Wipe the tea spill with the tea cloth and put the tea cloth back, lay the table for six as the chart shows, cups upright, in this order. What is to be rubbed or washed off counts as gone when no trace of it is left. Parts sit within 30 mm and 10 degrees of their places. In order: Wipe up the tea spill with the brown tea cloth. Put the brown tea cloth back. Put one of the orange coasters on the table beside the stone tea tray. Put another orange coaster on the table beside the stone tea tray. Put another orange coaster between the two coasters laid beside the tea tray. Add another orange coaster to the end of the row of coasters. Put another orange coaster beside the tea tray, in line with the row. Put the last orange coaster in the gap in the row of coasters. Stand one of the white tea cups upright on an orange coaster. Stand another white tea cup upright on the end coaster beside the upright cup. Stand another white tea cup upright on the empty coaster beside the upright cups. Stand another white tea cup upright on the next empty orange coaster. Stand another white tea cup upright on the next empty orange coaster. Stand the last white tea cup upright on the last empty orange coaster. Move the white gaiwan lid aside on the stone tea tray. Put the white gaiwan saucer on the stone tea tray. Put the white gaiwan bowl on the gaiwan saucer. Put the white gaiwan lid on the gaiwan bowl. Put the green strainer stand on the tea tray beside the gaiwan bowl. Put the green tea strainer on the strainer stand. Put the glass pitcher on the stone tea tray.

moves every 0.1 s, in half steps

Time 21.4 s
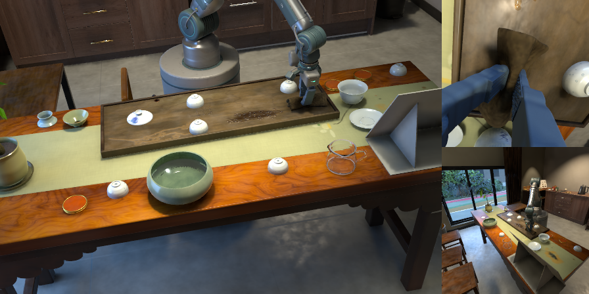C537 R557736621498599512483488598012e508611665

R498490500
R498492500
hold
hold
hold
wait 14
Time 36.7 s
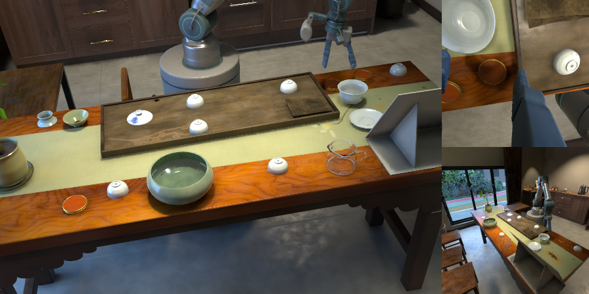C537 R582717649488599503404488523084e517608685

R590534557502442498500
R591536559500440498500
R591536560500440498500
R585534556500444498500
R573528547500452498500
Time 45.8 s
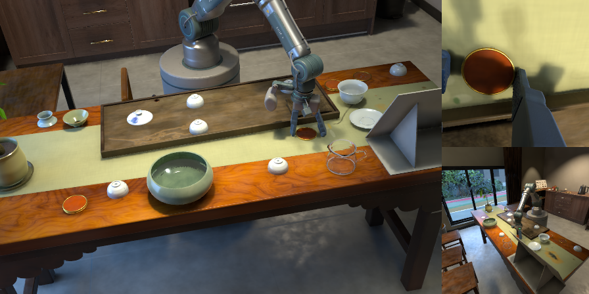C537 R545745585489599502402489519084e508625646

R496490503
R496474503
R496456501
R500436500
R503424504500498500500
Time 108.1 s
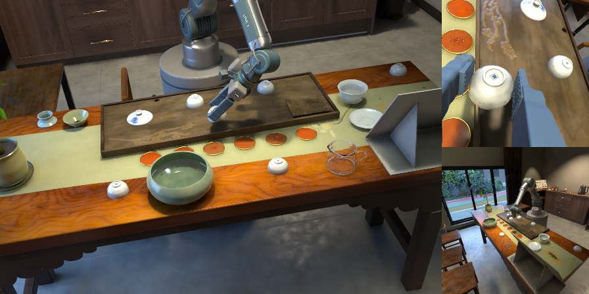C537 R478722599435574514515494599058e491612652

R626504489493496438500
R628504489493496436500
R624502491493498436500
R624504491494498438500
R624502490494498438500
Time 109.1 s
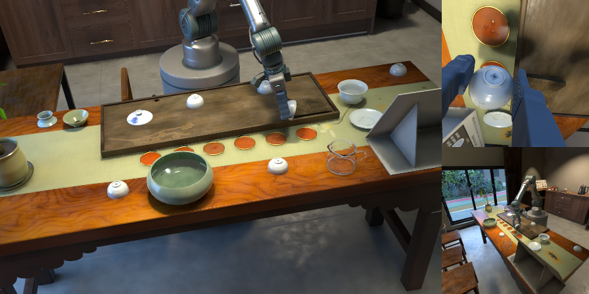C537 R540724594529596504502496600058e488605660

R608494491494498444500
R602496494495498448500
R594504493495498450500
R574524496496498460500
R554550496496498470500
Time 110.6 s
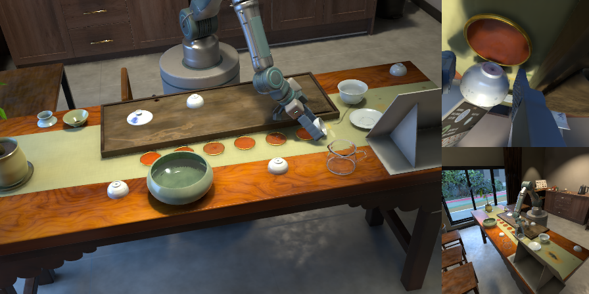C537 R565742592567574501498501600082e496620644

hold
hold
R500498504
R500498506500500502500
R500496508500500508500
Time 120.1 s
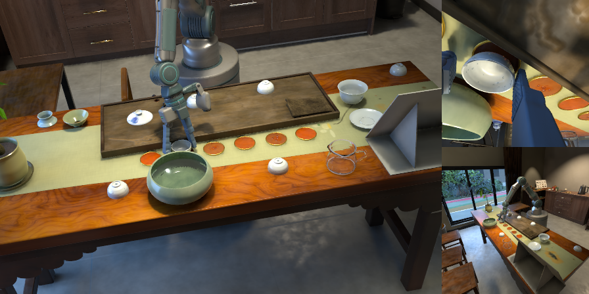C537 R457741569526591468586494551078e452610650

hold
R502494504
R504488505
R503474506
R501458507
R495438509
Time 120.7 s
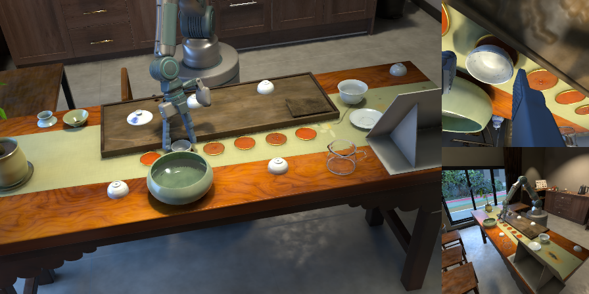C537 R457735570526591468586494551078e453607653

R492426509501502498500
R488424505500510496500
R485434498502518492500
R479456489503532486500
R474476481503544479500
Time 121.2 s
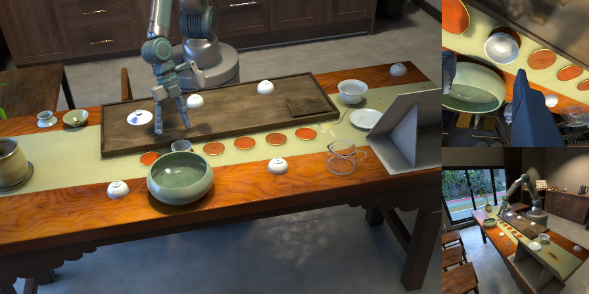C537 R453721570527590465592486536078e453602662

R468490477503550475500
R467494477505552474500
R465496477504554474500
R465496477505554472500
R466496477504552472500
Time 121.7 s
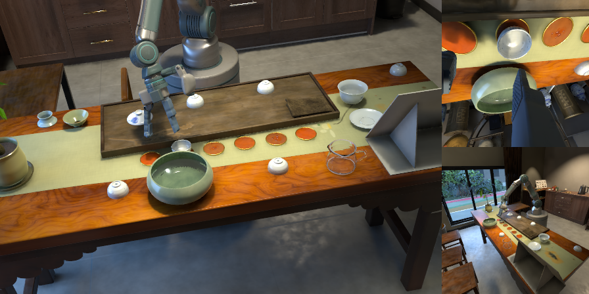C537 R444720563530585456593463491078e448604660

R465496476503552473500
R465496475504552472500
R463496475504552470500
R464496474504552470500
R465496476503552470500
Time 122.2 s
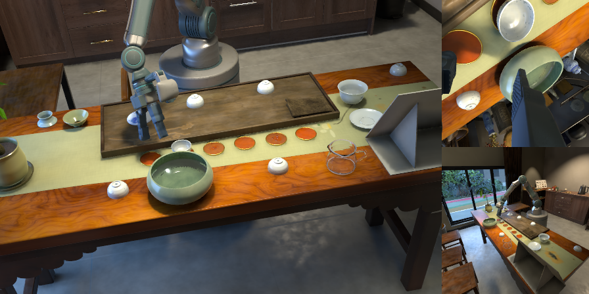C537 R435719556528579446567443452078e444606658

R466496477502550469500
R461496475503550467500
R459494474503550467500
R462494474502550466500
R464496475501550467500
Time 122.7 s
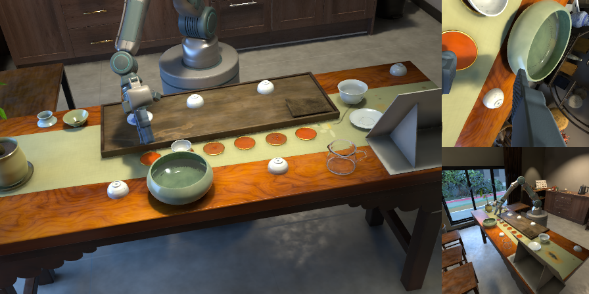C537 R426719549525573436521432430078e439609655

R460496475501550466500
R461496476500548465500
R460496475500548463500
R461494475499546464500
R461494474500546464500
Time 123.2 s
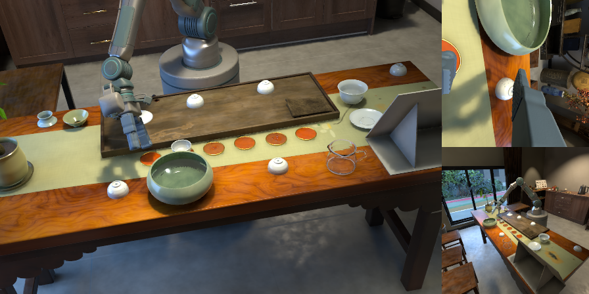C537 R415719543519566427470434432078e435612652

R461496473499546462500
R461496474498546462500
R458496476496546462500
R459494475497544461500
R459494473497544460500
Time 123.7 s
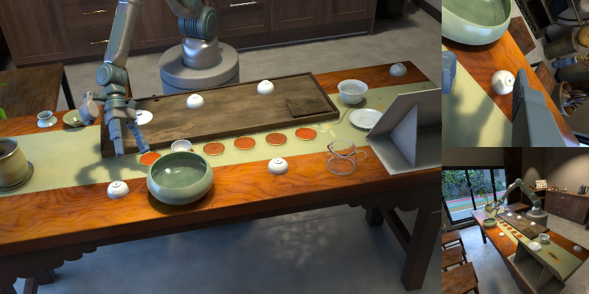C537 R406718536512560421430449451078e432616649

R459496474495544460500
R460496476494544458500
R461496475492542460500
R461498475493540461500
R461504475492538463500
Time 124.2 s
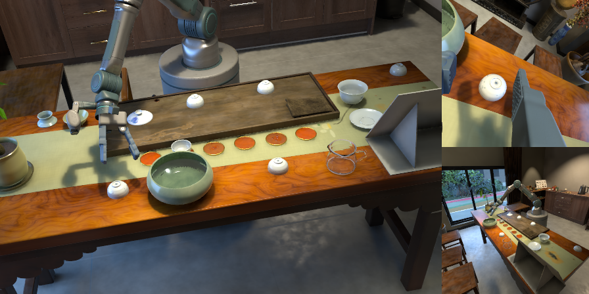C537 R395719528502553415402482487078e429621645

R467518481494532468500
R477534488495522477500
R489538496496512487500
R496532500
R500516502
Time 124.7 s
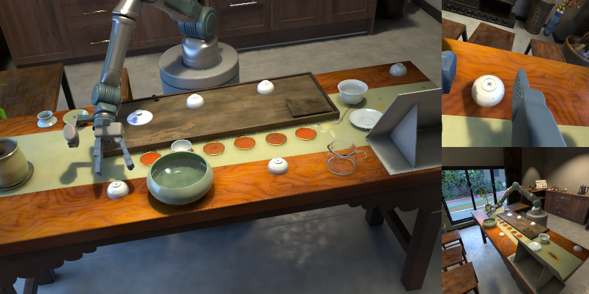C537 R391727526498550414400497501078e425627641

hold
hold
R502510498
R502526492
R503548482
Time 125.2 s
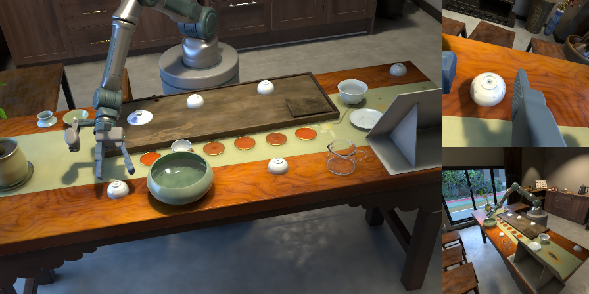C537 R391731524497550414400497501078e425630639

R503554478
R505552482
R504534490
R506518500
R504508502
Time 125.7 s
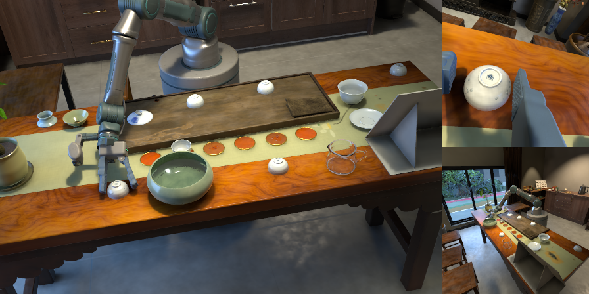C537 R392741521497550414400497501078e423638633

hold
hold
hold
R502496502500500500473
hold
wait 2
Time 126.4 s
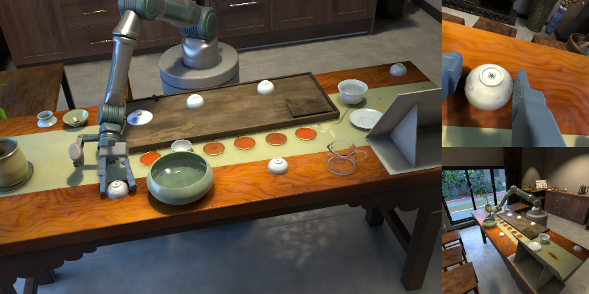C537 R392742521497550414400497501062e423639633

hold
hold
R500494504
R500490502
R500478502
R500466502
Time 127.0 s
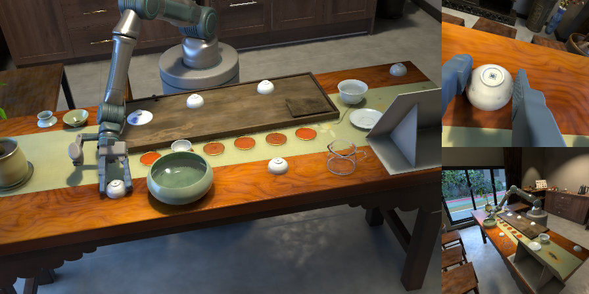C537 R392740521497550414400497501061e423638633

R502460504
R500466502
R502478502
hold
hold
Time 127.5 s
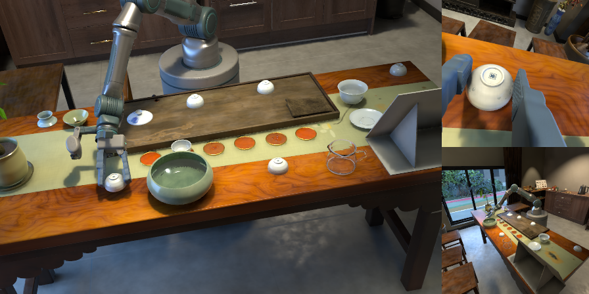C537 R392734521497551414400497501061e425634635

hold
R506488500498496506500
R512474495497492514500
R525452488496482526500
R537438483495474536500
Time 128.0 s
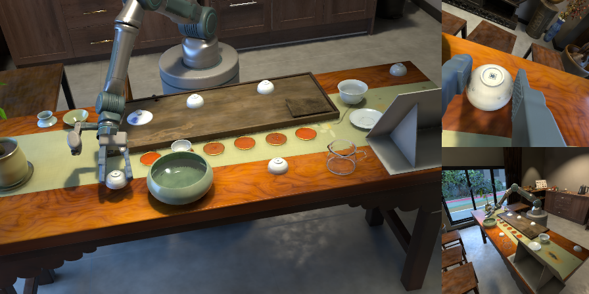C537 R395728519499549413402484493061e426632636

R546426482492470544500
R550422481490468546500
R555424484490466549500
R558430486491466550500
R564440492492466549500
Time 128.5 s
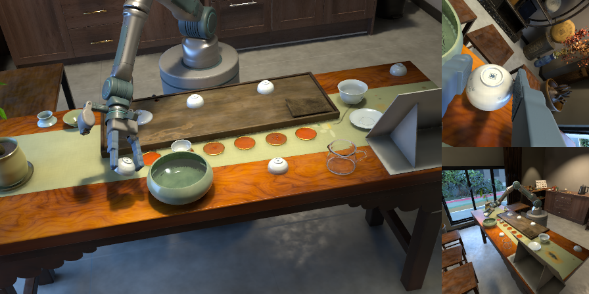C537 R408711514504543410422445470061e434624640

R567450496494464550500
R571464502496464550500
R573472506495464548500
R576482509494464546500
R575484511495464547500
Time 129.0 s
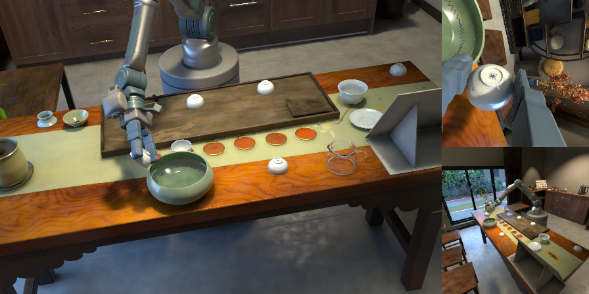C537 R426704515513543411465418455061e441618643

R576492516496464546500
R576494519497462548500
R577500524496460548500
R578502525495460546500
R576504528494460546500
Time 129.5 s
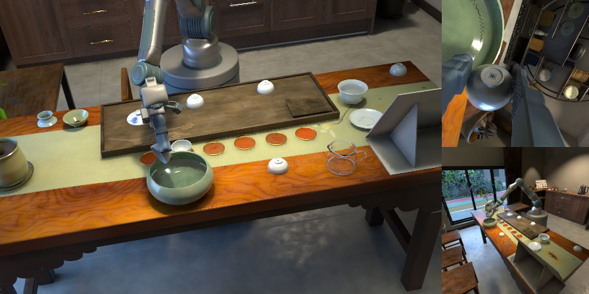C537 R445704519523547415516412456061e448614645

R575504530492460546500
R571504532492460544500
R571504534491460544500
R569506537492460543500
R571506538490458543500
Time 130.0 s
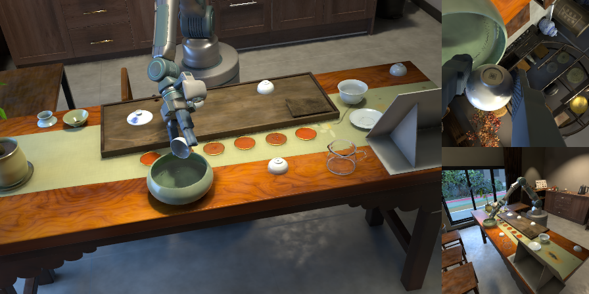C537 R463706527531552420562425475061e454611648

R565504539489458543500
R561504539488458542500
R554506542488458542500
R549510543488458543500
R544516548486458542500
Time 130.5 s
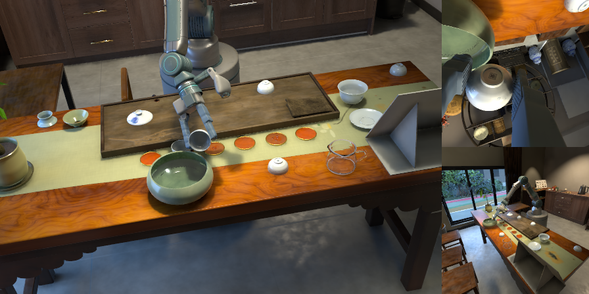C537 R477709536538557427588454510061e458608652

R540524552488458539500
R538534559491458537500
R534546565494458536500
R533558573497460534500
R529564577499462532500
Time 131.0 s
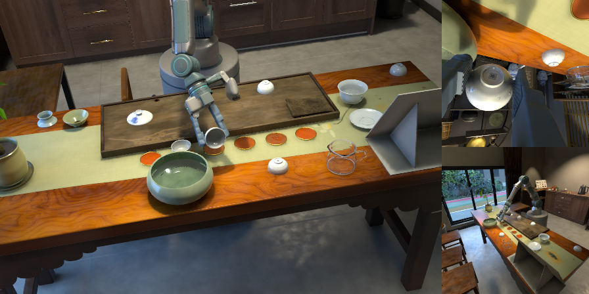C537 R486720552543565437588484544061e461606654

R520568579499464529500
R512568577501466526500
R505568565501472521500
R503562552502478515500
R502552531501488508500
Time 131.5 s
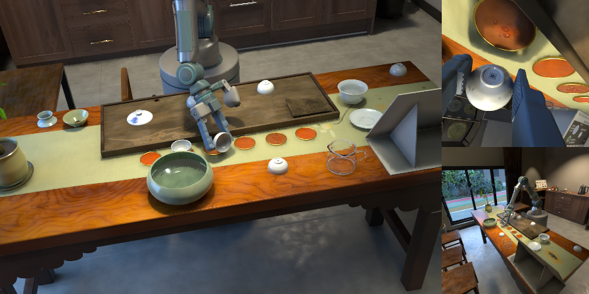C537 R488737567544574448576500565061e462609650

R500538516502494504500
R501524508
R500510503
hold
R502498501499500502500
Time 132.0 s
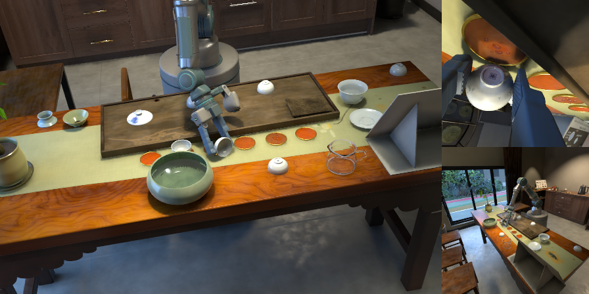C537 R488742568544574449575500566061e462612646

R500498503
hold
hold
R500496503500500500521
hold
hold
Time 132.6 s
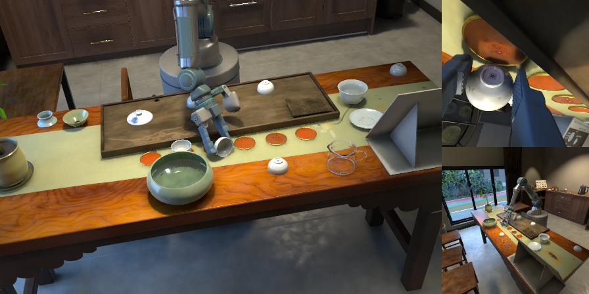C537 R488742568544574449575501566064e462611647

hold
hold
R501498501
hold
R503496503
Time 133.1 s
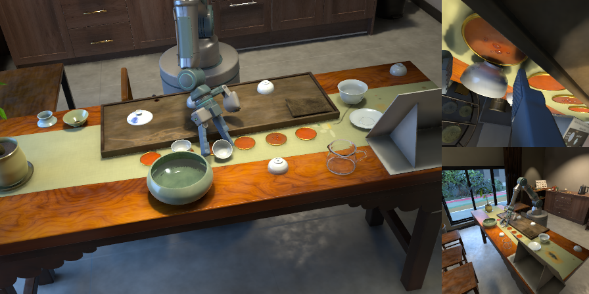C537 R488742568544574449575501566082e462611646

R503496505503500503500
R505496507509500505500
R506496505513500509500
R505496504516500512500
R502496501517500514500
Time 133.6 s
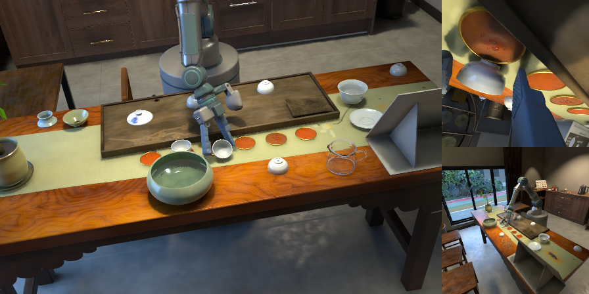C537 R489742569540580456575499566082e464610648

R502498501517500514500
R502498501516500512500
R500498503516502512500
R499498502515502513500
R502498501515500513500
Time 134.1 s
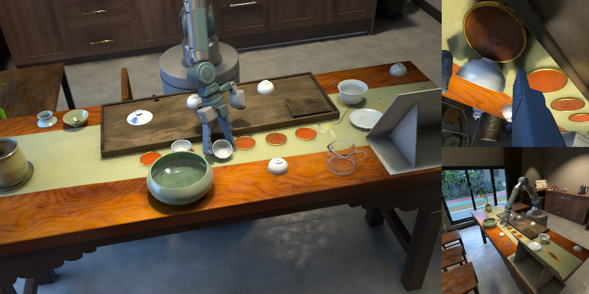C537 R489742569530590467576498565082e467610649

R502498501520500514500
R500498503523500517500
R500498503527500520500
R500498503533500526500
R500498503539502531500
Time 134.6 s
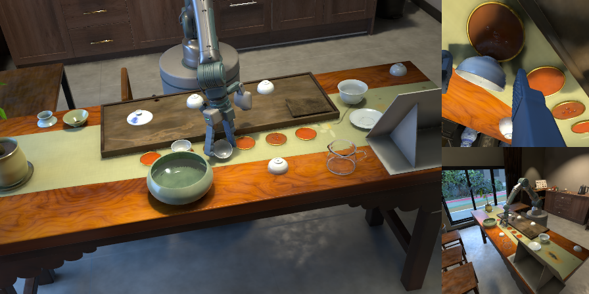C537 R490742569516598488576496565082e472613645

R500498503544502535500
R499498504544502534500
R500496503543500533500
R500496503535500526500
R502496504526500519500
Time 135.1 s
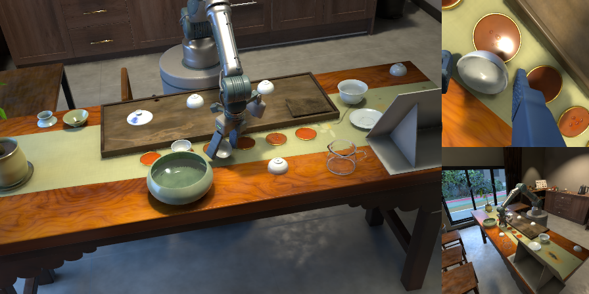C537 R490742569489597523578494562082e481628632

R501498506515500510500
hold
R502498504502500501500
hold
hold
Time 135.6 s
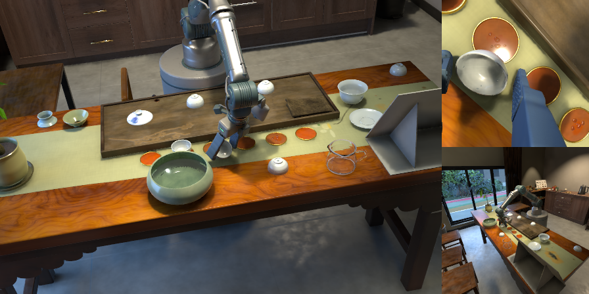C537 R490742569485594529579494561082e482632629

R500496500503504497500
R500494497505508491500
R497492495509514486500
R497492495511516486500
R496492495509514489500
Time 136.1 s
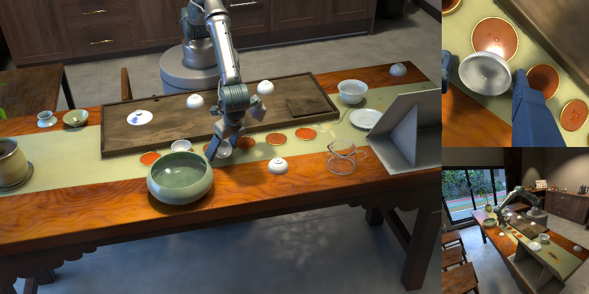C537 R489741568494593535583485554082e479635626

R498494496505508494500
hold
hold
R500498503500500500500
R500498503500500500473
hold
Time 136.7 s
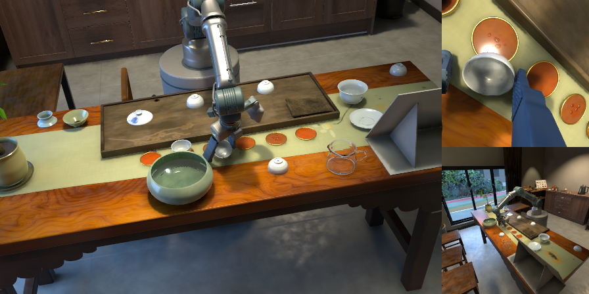C537 R489740567498593538584481551082e477636625

hold
hold
hold
hold
R500494503
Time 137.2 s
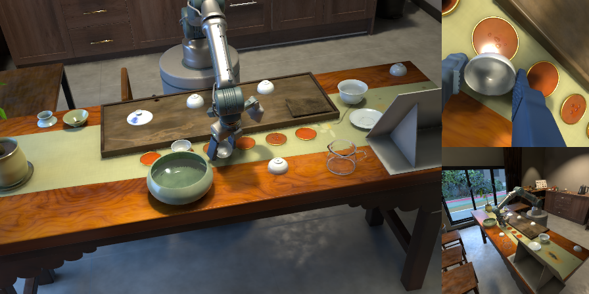C537 R489740567498593538584481551066e477636625

R500490503
R500482503
R500472503
R500468503
R500470503
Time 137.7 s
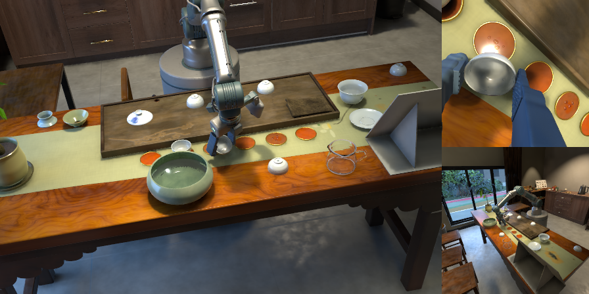C537 R489735567498593538584481551066e477634627

R500480500
hold
R500496503
hold
hold
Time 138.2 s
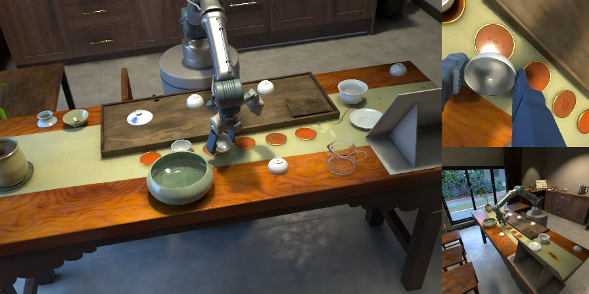C537 R489734567498593538584481551066e477633627

R500484503
R499468502
R487448501496502499500
R468440500491506499500
R439448496481514496500
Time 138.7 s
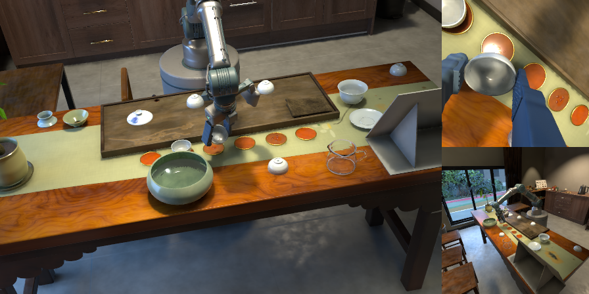C537 R486725567499594535585482550066e475628631

R414468495472520495500
R393484493465524495500
R382492492464526495500
R376496492460526495500
R374498493459528494500
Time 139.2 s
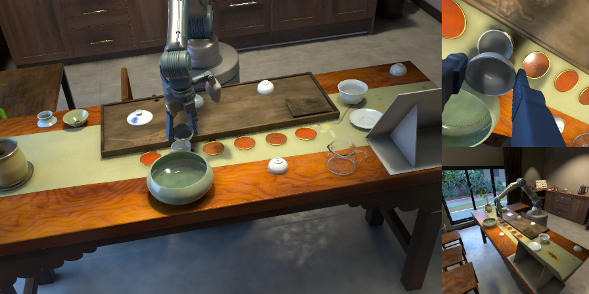C537 R457722564510599503593490534066e460614644

R376498493461528495500
R382504491463526496500
R404522493470520497500
R429544497476516498500
R461566500486510499500
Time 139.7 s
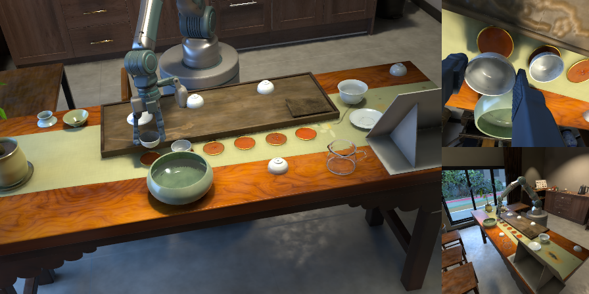C537 R432728563512596475598493518066e447609652

R484576501
R498566502
R502546502
R501522504
R502510502
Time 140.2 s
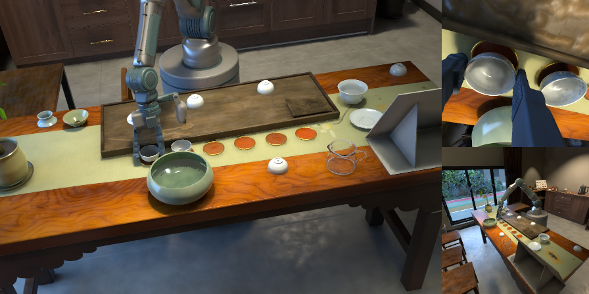C537 R431741562511596474598494518066e444615646

hold
R502502502500500500512
hold
hold
hold
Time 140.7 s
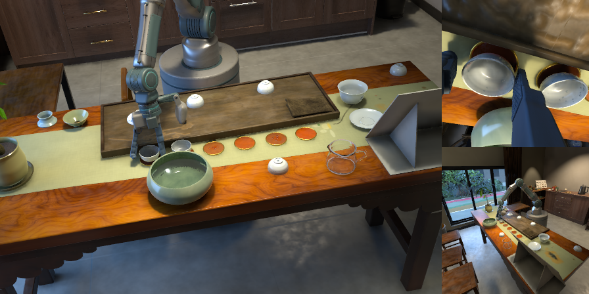C537 R431742562511596474598494518078e444615645

hold
hold
hold
R502492502
R504488503
R503474505
